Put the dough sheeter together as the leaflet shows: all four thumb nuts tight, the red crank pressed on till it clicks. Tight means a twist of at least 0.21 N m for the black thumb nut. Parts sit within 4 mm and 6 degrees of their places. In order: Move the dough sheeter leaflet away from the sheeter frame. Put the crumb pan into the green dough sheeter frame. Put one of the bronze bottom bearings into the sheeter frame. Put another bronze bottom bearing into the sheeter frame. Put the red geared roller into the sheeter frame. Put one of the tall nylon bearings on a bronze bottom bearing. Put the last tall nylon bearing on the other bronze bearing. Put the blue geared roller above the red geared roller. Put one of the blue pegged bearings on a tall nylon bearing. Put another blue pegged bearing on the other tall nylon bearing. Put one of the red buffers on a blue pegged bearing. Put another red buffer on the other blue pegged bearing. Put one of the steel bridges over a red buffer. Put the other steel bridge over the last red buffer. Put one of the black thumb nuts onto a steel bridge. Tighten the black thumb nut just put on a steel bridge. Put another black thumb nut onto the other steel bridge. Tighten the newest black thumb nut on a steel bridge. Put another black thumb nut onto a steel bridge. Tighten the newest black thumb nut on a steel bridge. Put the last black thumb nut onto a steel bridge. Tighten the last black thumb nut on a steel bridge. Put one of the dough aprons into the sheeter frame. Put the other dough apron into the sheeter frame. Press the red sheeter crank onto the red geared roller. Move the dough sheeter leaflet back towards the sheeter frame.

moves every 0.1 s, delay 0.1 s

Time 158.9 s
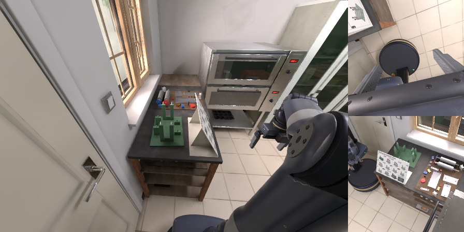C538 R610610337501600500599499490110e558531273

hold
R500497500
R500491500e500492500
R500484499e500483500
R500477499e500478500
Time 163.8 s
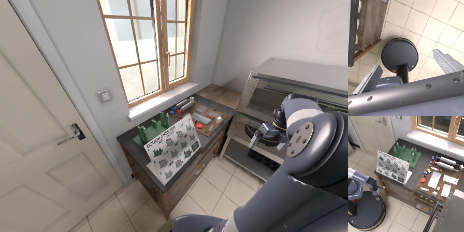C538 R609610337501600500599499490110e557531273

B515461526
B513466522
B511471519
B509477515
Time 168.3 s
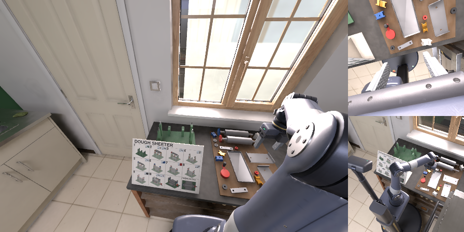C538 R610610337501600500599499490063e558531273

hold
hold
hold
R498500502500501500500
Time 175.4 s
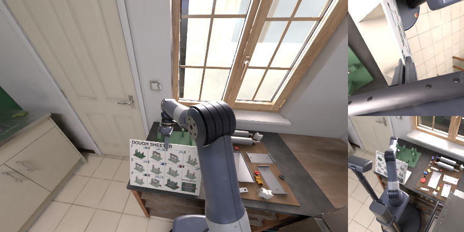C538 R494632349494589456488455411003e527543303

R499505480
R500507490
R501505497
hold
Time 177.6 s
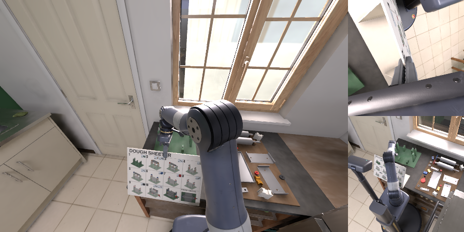C538 R493637343494589455488455412012e526543302

R501500499500500500539
hold
hold
hold
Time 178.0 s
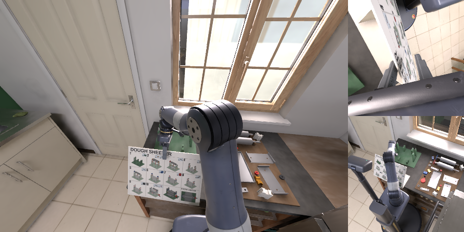C538 R493637343494589455488455412048e526543302

hold
hold
hold
R501497500
R502493502
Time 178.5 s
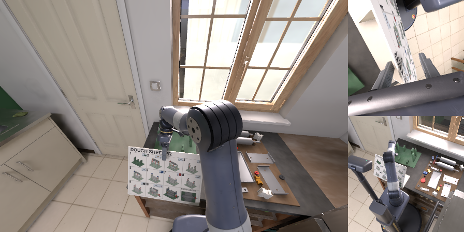C538 R493637343494589455488455412055e526543302

R503489506500500501500
R505484510501499502500
R512485516502496503500
R522492522504492506500
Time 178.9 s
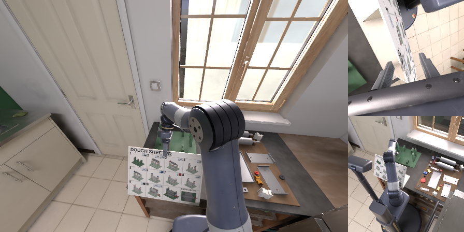C538 R495631347493590456492456411055e528542302

R534503528506487509500
R545513530509483511500
R553519530511480511500
R556521527512479510500
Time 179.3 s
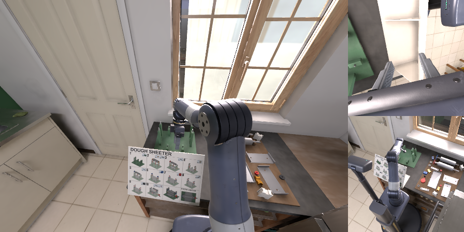C538 R513636360489593465520467408055e535544307

R559522524512478509500
R561523520511477508500
R561522516511477506500
R563522512512477505500
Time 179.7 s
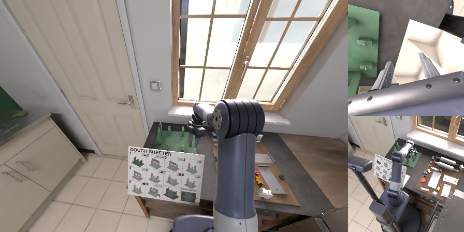C538 R539646370487596476553487416055e546546311

R564521507511476503500
R565521503511476502500
R564521500510476501500
R564521496509475499500
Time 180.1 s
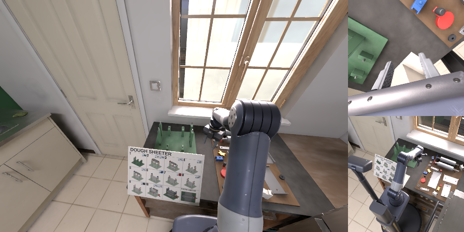C538 R567655372489599487580501440055e558548312

R564522491509474498500
R563521487508475497500
R560520485507476497500
R553518484506478496500
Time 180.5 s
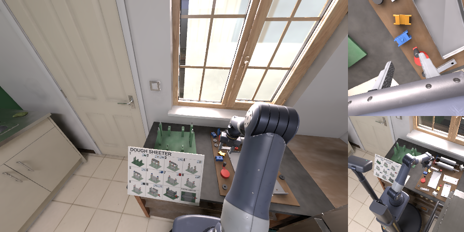C538 R594664368495600496596504474055e570551312

R541514486504482496500
R527509489502488497500
R514504494501493498500
R505501497501497499500
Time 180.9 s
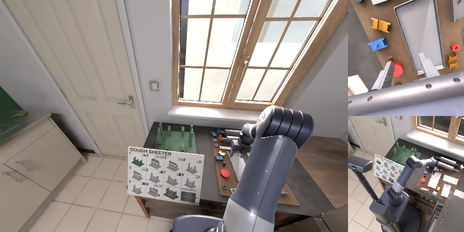C538 R607669363500600499600500494055e576553310

R501500499
hold
hold
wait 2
R498499499
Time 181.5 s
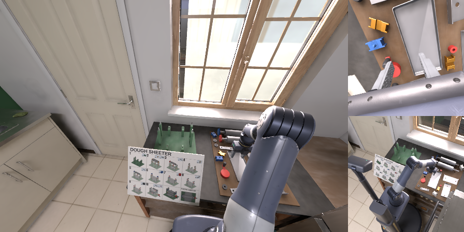C538 R608669363500600500600500494055e577552310

hold
hold
hold
R500500500500500500461
hold
